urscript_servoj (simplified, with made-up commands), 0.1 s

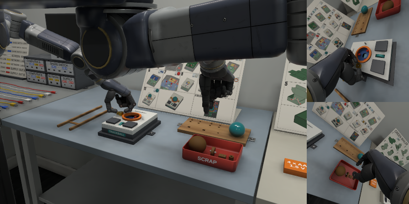R joints 97 100 -87 133 74 -57 45, 370 -294 154, 0 0 -100, 100 0 0, 12, tips 15 28 124, 15 66 126, 6 44 74, -10 40 66, -21 39 59. L joints 39 94 -112 112 60 -37 41, 426 44 50, 0 0 -100, -66 75 0, 11, tips 17 -28 106, 17 -66 108, 6 -43 74, -10 -40 66, -21 -39 60. Torso joints 519. Base. Camera -270 -466 382, 83 45 -32, 48 -88 0
right: servoj([1.6879, 1.7385, -1.5228, 2.3238, 1.2869, -0.9908, 0.7864])
right: rq_move(222)
right: set_thumb([0.015, 0.028, 0.124])
right: set_index([0.015, 0.066, 0.126])
right: set_middle([0.006, 0.044, 0.074])
right: set_ring([-0.010, 0.040, 0.066])
right: set_little([-0.021, 0.039, 0.059])
left: servoj([0.6859, 1.6334, -1.9497, 1.9610, 1.0521, -0.6412, 0.7069])
left: rq_move(226)
left: set_thumb([0.017, -0.028, 0.106])
left: set_index([0.017, -0.066, 0.108])
left: set_middle([0.006, -0.043, 0.074])
left: set_ring([-0.010, -0.040, 0.066])
left: set_little([-0.021, -0.039, 0.060])
set_torso([0.519])
set_base([0.000, 0.000, 0.0000])

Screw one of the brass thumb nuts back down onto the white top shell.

right: servoj([1.6882, 1.7365, -1.5269, 2.3231, 1.2835, -0.9889, 0.7858])
right: rq_move(223)
right: set_thumb([0.015, 0.027, 0.124])
right: set_middle([0.006, 0.043, 0.074])
left: servoj([0.6483, 1.5066, -1.8796, 2.0250, 0.7770, -0.9656, 1.1237])
left: rq_move(225)
set_base([0.000, 0.000, -0.0001])
